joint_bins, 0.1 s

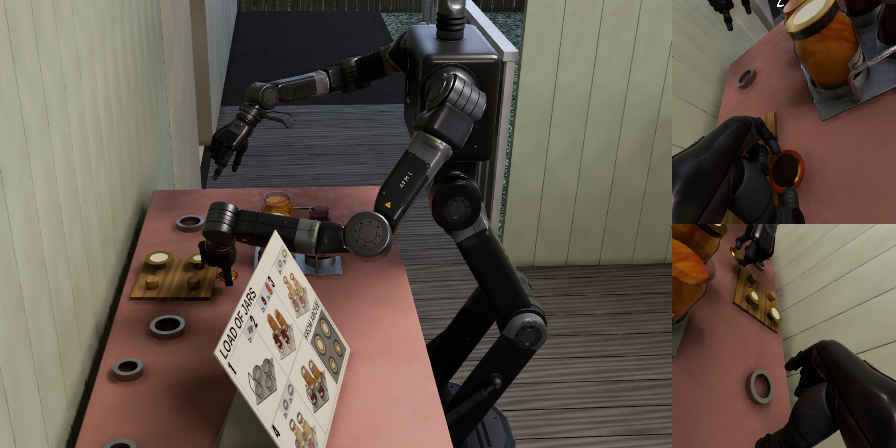R joints 45 52 -54 98 74 -42 -36, 523 -199 133, 34 2 -94, 43 89 17, 60, tips 15 -5 124, 15 97 126, 6 43 75, -10 40 66, -22 39 59. L joints 35 26 -26 70 71 -80 -68, 501 195 37, 0 -3 -100, -19 98 -3, 27, tips 17 -18 107, 17 -76 107, 6 -45 64, -10 -41 57, -22 -42 52. Torso joints 392. Base. Camera 354 1930 1026, -5 -90 -44, -100 5 1

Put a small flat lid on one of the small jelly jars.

128 128 128 128 128 128 128 120 128 130 124 128 127 127 128 128 128 128 128 128 128 128 128 130 127 130 124 132 124 131 32 128 128 128 128 128 128 128 128 128 128 128 128 128 128 128 128 128 128 128
